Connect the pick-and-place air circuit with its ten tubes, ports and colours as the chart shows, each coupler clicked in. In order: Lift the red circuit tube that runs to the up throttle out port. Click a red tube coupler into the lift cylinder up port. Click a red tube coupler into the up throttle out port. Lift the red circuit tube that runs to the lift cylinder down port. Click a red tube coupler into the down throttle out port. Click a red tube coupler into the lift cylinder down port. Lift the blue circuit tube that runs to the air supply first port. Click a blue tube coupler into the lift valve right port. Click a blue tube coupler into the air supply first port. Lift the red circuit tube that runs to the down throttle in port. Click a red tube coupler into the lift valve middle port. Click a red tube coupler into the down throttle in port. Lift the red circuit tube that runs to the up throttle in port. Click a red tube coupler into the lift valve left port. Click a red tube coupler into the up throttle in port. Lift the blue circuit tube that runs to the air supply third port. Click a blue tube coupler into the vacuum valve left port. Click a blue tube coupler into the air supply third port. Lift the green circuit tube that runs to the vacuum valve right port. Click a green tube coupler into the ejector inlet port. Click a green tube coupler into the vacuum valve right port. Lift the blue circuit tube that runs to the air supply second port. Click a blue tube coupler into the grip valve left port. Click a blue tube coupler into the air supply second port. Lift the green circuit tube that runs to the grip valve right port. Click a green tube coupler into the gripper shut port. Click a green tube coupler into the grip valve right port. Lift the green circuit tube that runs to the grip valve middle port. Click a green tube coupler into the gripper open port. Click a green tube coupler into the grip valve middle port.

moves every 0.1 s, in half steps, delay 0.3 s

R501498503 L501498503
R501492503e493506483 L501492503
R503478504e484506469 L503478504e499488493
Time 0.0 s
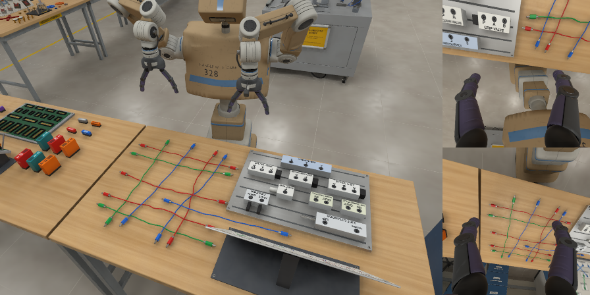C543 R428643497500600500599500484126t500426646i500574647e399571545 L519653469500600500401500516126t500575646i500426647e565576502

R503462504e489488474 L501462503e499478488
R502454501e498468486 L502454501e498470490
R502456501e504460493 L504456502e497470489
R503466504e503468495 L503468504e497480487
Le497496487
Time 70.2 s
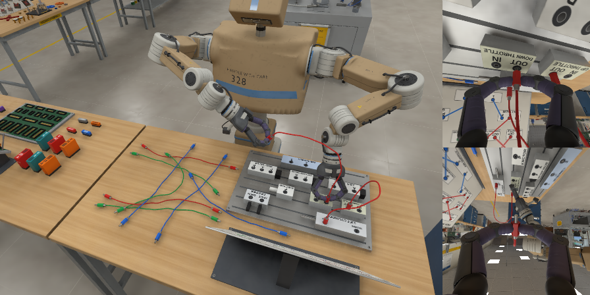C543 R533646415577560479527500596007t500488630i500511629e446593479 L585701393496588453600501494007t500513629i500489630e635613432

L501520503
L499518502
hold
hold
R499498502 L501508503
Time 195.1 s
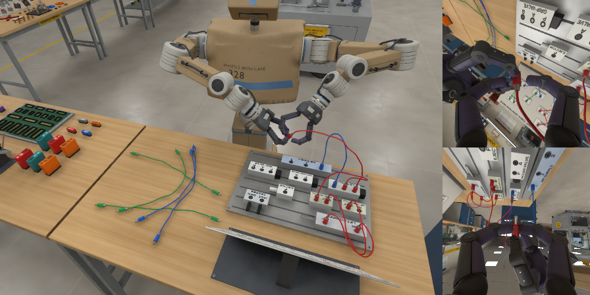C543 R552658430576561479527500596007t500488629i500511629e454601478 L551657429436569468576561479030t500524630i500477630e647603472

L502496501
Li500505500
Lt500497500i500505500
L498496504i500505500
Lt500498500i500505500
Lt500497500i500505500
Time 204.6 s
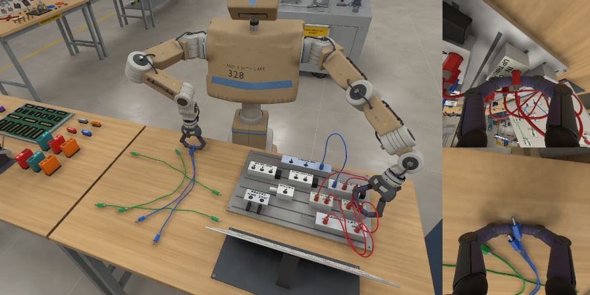C543 R458717483500600499596500471008t500486628i500511628e416614491 L610703385453587486531501405007t500512629i500488630e618631454

R501464503t500515492
R498468504i500478486
R498482504
hold
hold
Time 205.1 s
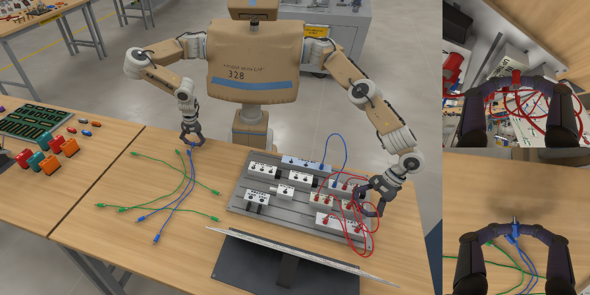C543 R458710483500600499596500471007t500487629i500511629e415609492 L610703385453587486531502405007t500512630i500488631e619630454

R499472502e500476504 Lt500486490i500523483
R499444502501502498500e494456515 Lt500496495i500511492
R499420502504504488500e467450542 Lt500507501i500495499
R496408503507508477500e444452570 L501490507t500511501i500489500
R493398501513512466500 L512472511t500511501i500487501
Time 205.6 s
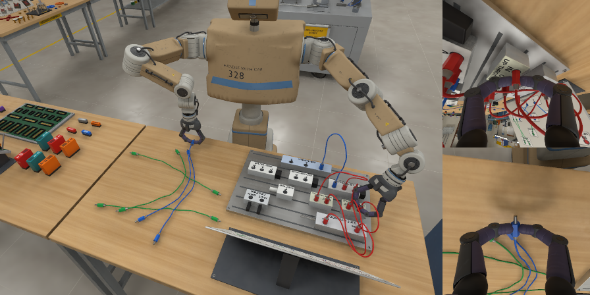C543 R458705483500600499596500471006t500488629i500511630e414604494 L610703385453587486531502405007t500512630i500488631e619630454

R495394497514514460500 L526452515t500506501i500488501
R496390494514516455500 L537430519500502500500t500502500
R496392491516516456500 L542412524500506500500i500499500
R497392485517516455500 L527400527500508500500t500499500i500502500
R499396479514514455500 L502396530500508500500t500499500i500503500
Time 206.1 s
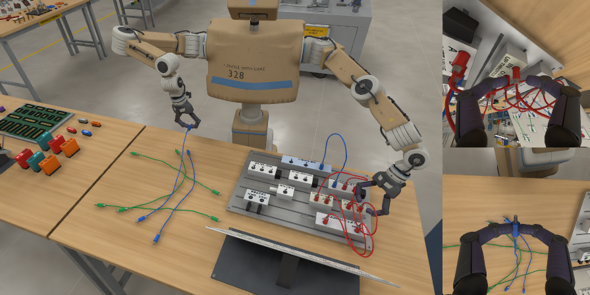C543 R458679483526596506589478461006t500488629i500510630e399596516 L614696386453587486531501405032t500524630i500475631e623622455

R501398471514514455500e494496515 L476396533501510498500
R502402461514516455500 L455400535501510498500
R506410445515516454500 L441406537503510499500
R510422433515516454500 L432416541502510501500e492446516
R512438419514516455500 L421432545502510501500e497464514
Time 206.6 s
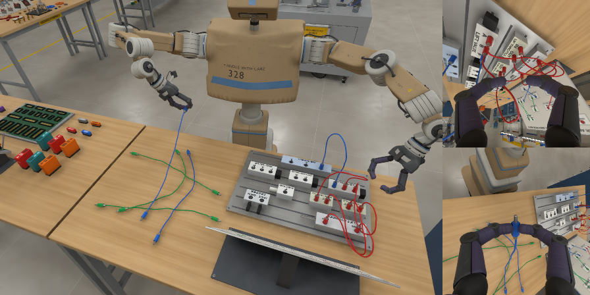C543 R459651477563577510568452445006t500488629i500510630e395596525 L616670392453587488524500403030t500523630i500477631e629600460

R513452410514516455500 L414446550503510499500e507474517
R514454406514518455500 L406456553503512499500e511478519
R513450412514518455500 L402466555502512501500e509484514
R511436431511516461500 L398476558502510501500e504492506
R508422454507512470500 L397484555500510500500
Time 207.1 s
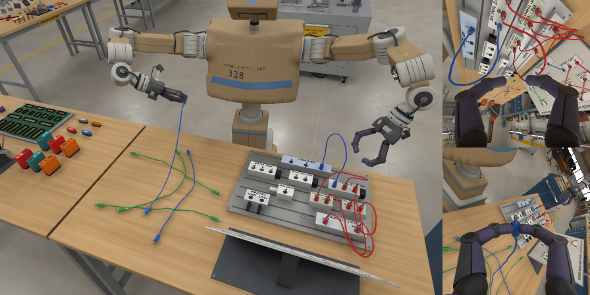C543 R462633456589544508537439430006t500488629i500511630e399602513 L597651403453588492517500401030t500523630i500477631e633590467

R504422479505508482500 L397490555500510500500
R502428496 L400496554502510501500
R502436501 L397500555501510503500
R502448501 L400504554501510503500
R502458501 L398506553502510501500
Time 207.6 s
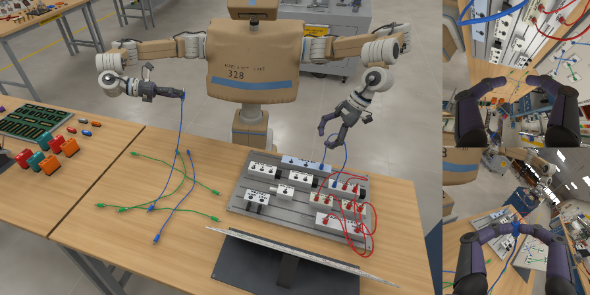C543 R464614443598520501514438423006t500488629i500511630e402604506 L570647417453588496507500400030t500523630i500477631e633588467

R501466503 L398512553502510501500
R500472504 L401518553499510502500
R503474504 L403526554499510502500
R503480504 L409538550502510501500
R503482504 L415550547502510501500
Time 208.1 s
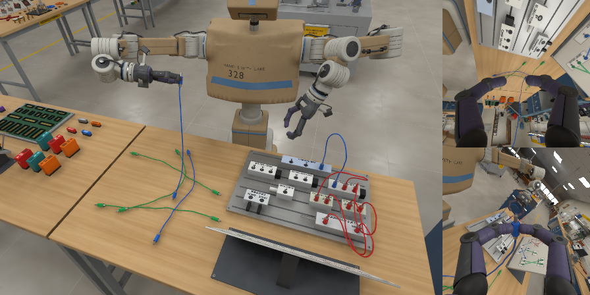C543 R464602443598520501513438423007t500488629i500511630e404599506 L543650432453588501498500400030t500523630i500477631e621589461

R504478502 L419562544499510502500
R507476504 L428566539499508502500
R522470514498496499500 L437562531499506502500
R537462524498490499500 L448552523499504502500
R546456528500488500500 L471530512
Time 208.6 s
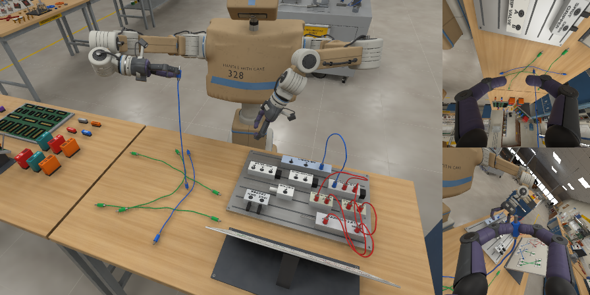C543 R464597442598520501513438423007t500488629i500511630e406596505 L519663444454589505489500401030t500523630i500477631e603596454

R549456527500490500500 L493510505
R549462527500490500500
R546470528500488500500t500514489i500478483
R544480527500488500500
R544492527500488500500
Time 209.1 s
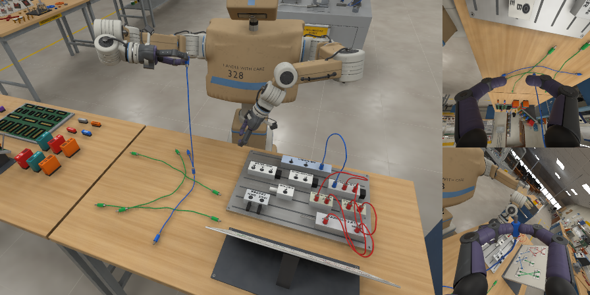C543 R474587448598519509519438424007t500488629i500511630e409592503 L510672448454588507487500401030t500523630i500477631e596601452

R544498527500488500500
R544498527500490500500
R547498526498490499500
R543498526498490499500
R527498518500492500500
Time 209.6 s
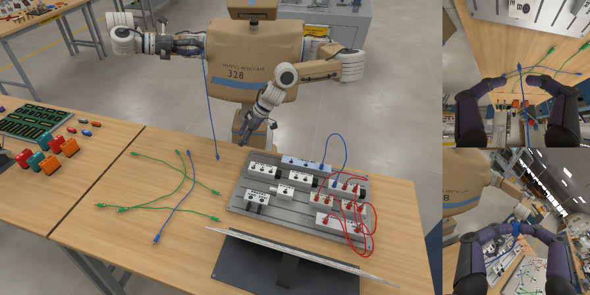C543 R485584455596520519528438427007t500488629i500511630e412593500 L510672448454588506487500401030t500523630i500477631e596601452

R512498508
hold
hold
hold
hold
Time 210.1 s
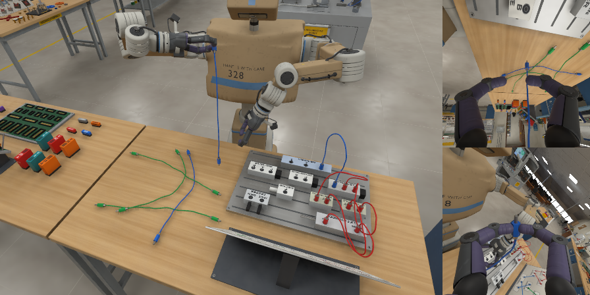C543 R492584458595520525532438429007t500488629i500511630e414595497 L510672448454588506487500401030t500523630i500477631e596601452

R504498505 L504498502
R507498504 L506498501e499494502
L506498501
hold
R504498505 L504498502500502500500
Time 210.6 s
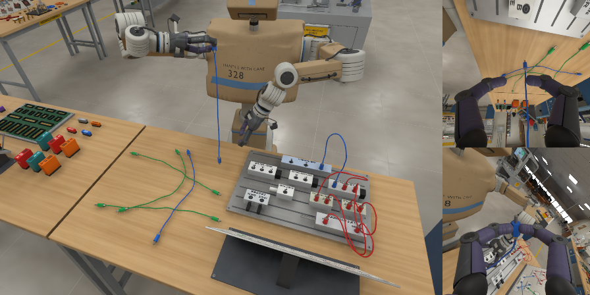C543 R492584459595520525532437429007t500488629i500511630e414595497 L510672448454588506487500401030t500523630i500477631e597600453

hold
hold
hold
hold
hold
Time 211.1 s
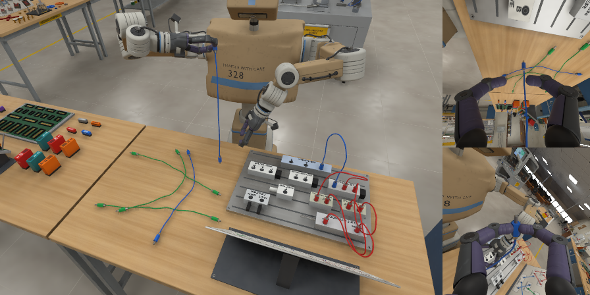C543 R492584458595520525532437429007t500488629i500511630e414595497 L511672447454588507486500401030t500523630i500477631e597600453

hold
hold
hold
hold
hold
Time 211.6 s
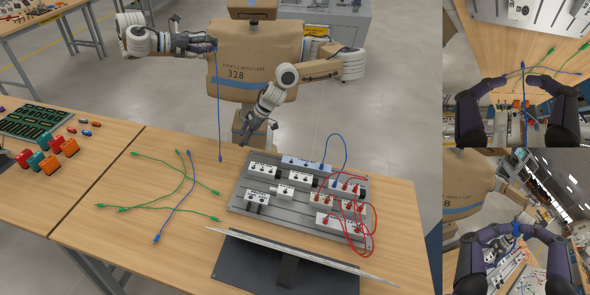C543 R492584458595520525532437429007t500488629i500511630e414595497 L511672447454588507486500401030t500523630i500477631e597600453

hold
hold
hold
hold
hold
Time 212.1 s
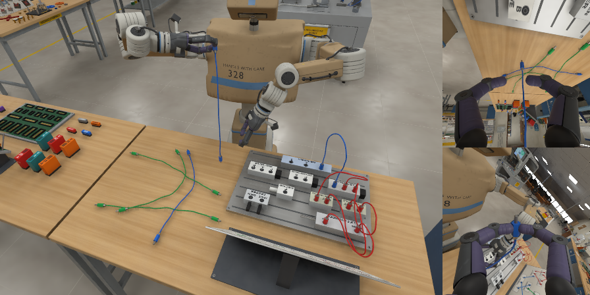C543 R492584458595520525532437429007t500488629i500511630e414595497 L511672448454588507486500401030t500523630i500477631e597600453

hold
hold
hold
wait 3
L490516502498498499500
L478536500
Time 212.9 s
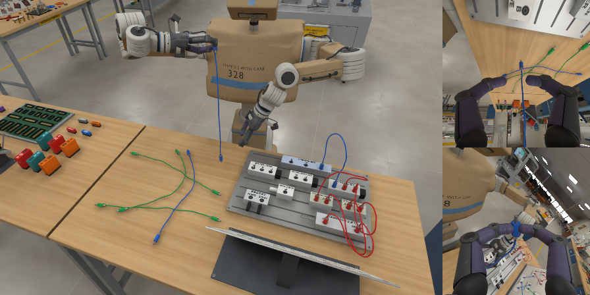C543 R492584458595520525532437429007t500488629i500511630e414595497 L511672448454588507486500401030t500523630i500477631e597600453

L468554497499500497500
Rt500514491i500477483 L460564495499500497500
L453564496499498497500
L452562498497496496500
L454548501
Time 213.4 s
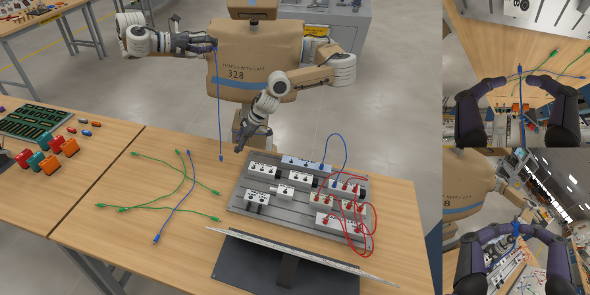C543 R492584458595520525532437429007t500488629i500511630e414595497 L504684447455589506486500401030t500523630i500477631e588607452

L460536504
L469522504
L475516505
L485506503
hold
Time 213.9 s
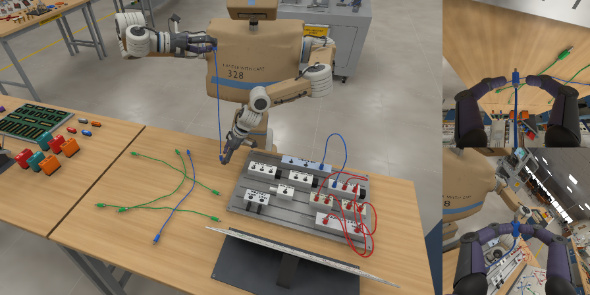C543 R492584459595520525532437429007t500488629i500511630e414595497 L492696447457590505488500401030t500523630i500477631e574615454

hold
hold
hold
hold
L504496505t500496500i500505500
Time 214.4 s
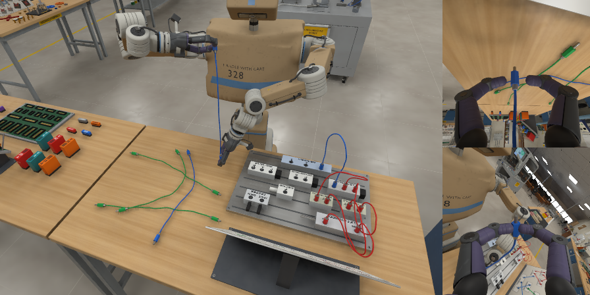C543 R492584458595520525532437429007t500488629i500511630e414595497 L490697447457590505488499401030t500523630i500477631e571616455

L504496506
L504496505i500505500
Lt500497500i500505500
Li500505500
Lt500497500i500505500
Lt500497500i500505500
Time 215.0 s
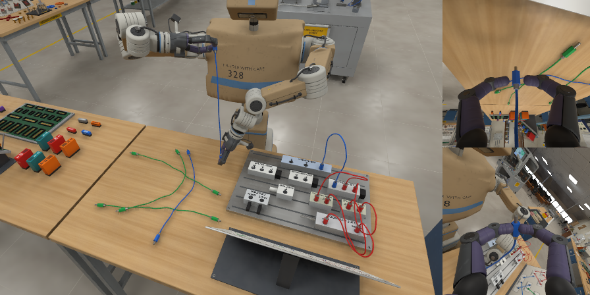C543 R492584459595520525532437429007t500488629i500511630e414595497 L490697447457590505488499401020t500519630i500483631e572616455

Lt500496500i500505500
Lt500496500i500505500
Lt500498498i500505497
Lt500492494i500514490
Lt500487490i500522483
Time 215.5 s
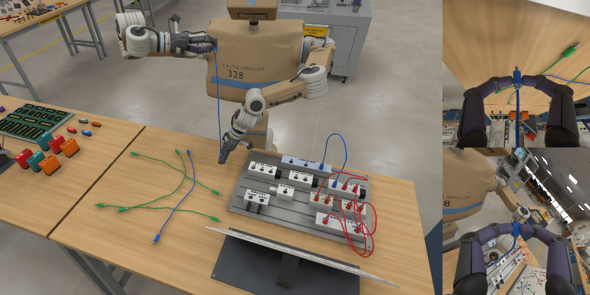C543 R492584458595520525532437429007t500488629i500511630e414595497 L490697447457590505488499401010t500515631i500488632e572616455

Lt500485490i500523483
Lt500484491i500524483
hold
R504500505 L504494502t500485490i500525482
R504520505 L514478503499496497500
R506544501497500501500 L532464503500488496500
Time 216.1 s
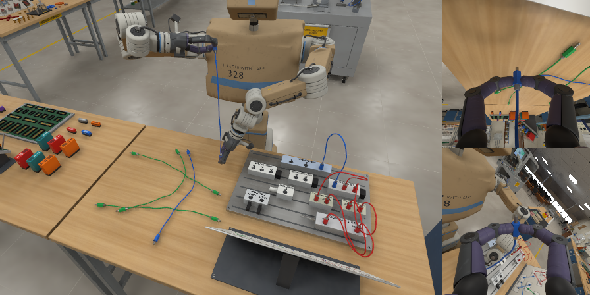C543 R492584458595520525532437429007t500488629i500511630e414595497 L490697447457590505488499401007t500513629i500489630e572616455

R513560496483492503500 L561466500499472493500
R524566492466484505500 L588476500501456489500e558474487
R532568490454478506500 L606484498500446487500e564472490
R535566489451476508500 L611492498499442488500
R534564486448476509500 L611496498498440490500
